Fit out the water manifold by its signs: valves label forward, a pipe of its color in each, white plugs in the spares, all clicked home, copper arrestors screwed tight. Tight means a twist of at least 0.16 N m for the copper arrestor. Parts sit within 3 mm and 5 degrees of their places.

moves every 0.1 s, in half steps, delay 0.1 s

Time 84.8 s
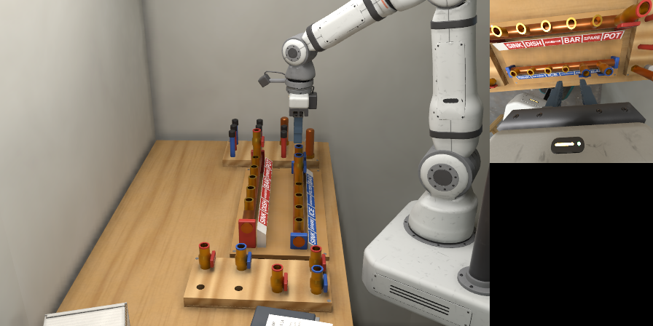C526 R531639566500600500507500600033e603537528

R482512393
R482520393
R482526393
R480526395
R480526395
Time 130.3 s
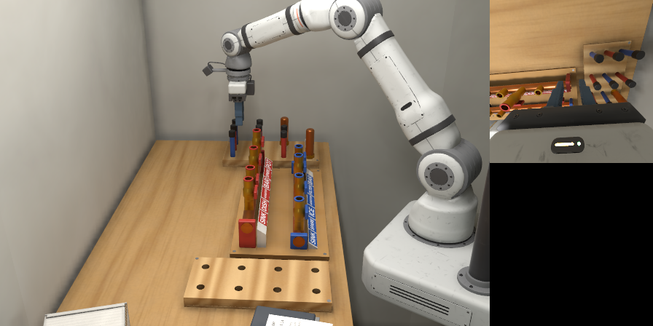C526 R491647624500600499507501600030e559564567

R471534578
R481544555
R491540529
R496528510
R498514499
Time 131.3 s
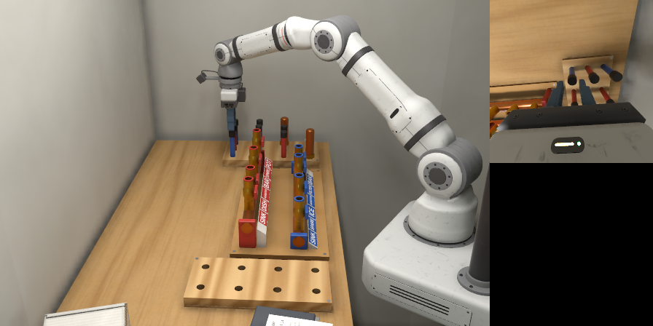C526 R486658637500600500507500600030e553576577

R500534503
R502530501
R503520500
R500512500500500500470
hold
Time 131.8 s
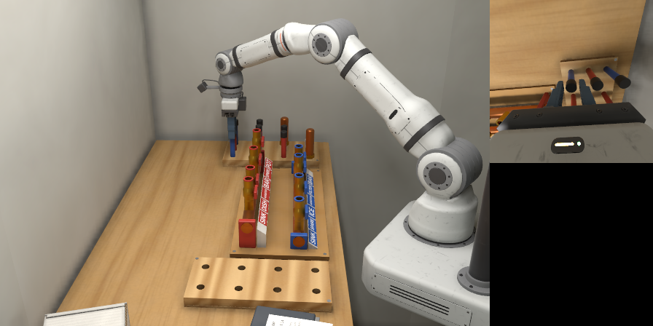C526 R486665637500600500507500600030e552578578

R500502500
R500500500
hold
hold
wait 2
R500482500
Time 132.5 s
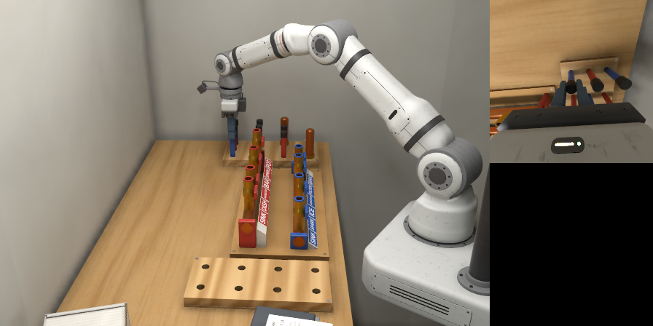C526 R486666637500600500507500600019e551579578

R500458500
R501424498
R501402498
R501390498
R504390493
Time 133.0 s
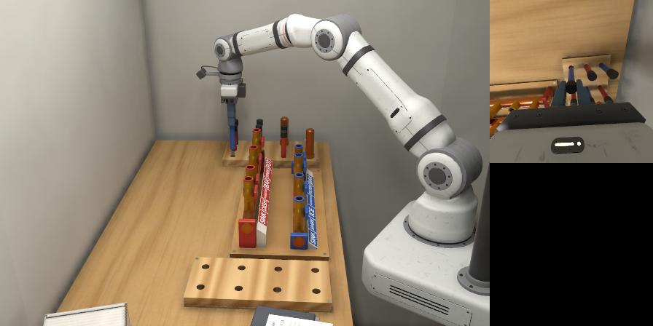C526 R486648637500600500507500600019e554574575

R512398471
R519410445
R530434420
R536456407
R539476398
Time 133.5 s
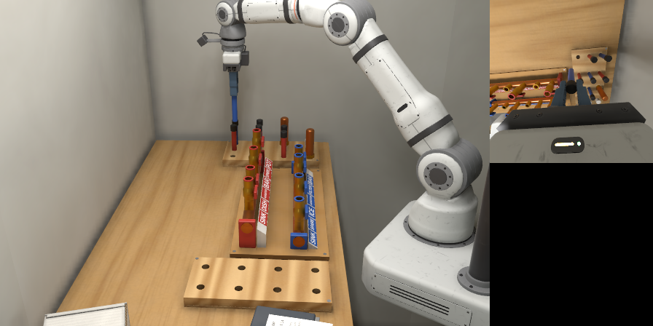C526 R491626624500600500507500600019e564558563

R539486395
R540494394
R540496394
R540498394
R539498395
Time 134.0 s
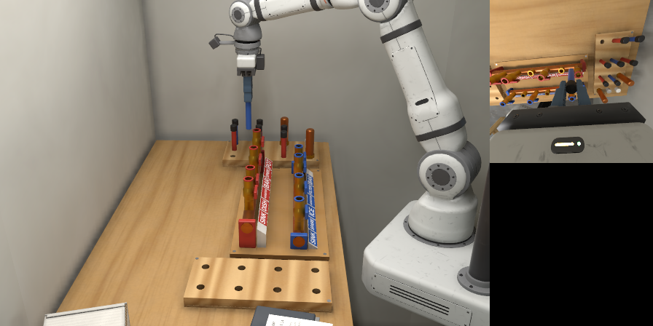C526 R502623596500600500507500600019e579545544

R539496395
R539496395
R540498394
R540498394
R540498394
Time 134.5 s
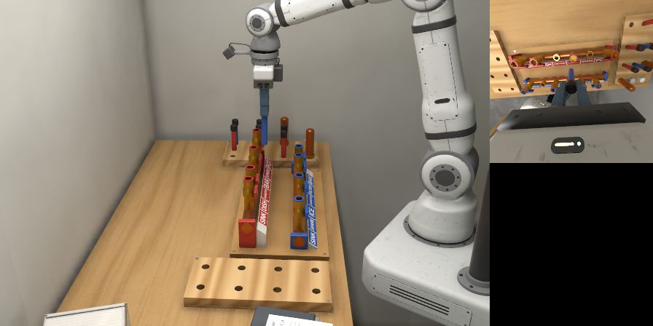C526 R513623568500600500507500600019e595538530

R540496394
R537496394
R537498394
R538500393
R537506397
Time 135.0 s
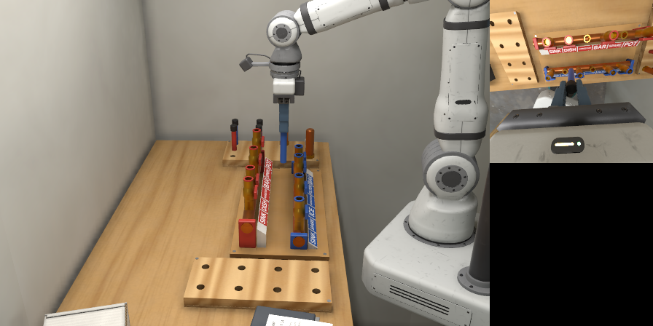C526 R523623540500600501507499600019e612537523

R531520413
R521534436497500500500
R512536465
R503528487
R498516499
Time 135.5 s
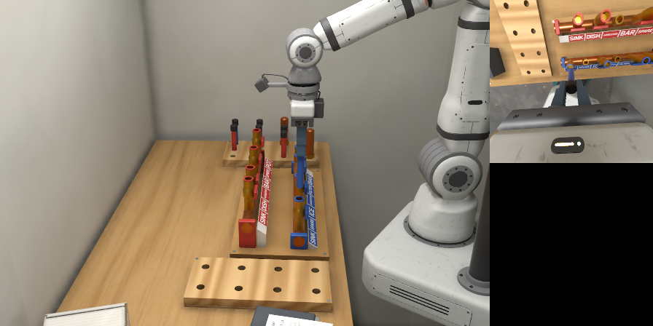C526 R530629523500600500507500600019e616537523

hold
hold
hold
hold
R499508502
R499518502
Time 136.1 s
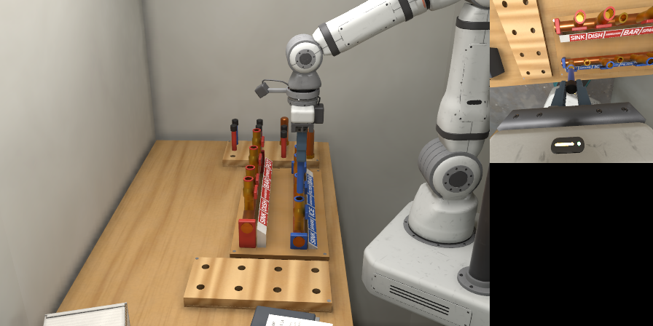C526 R530631523500600500507500600019e615537523

R497520500
R498518499
R500520500
R500522500
R500522500
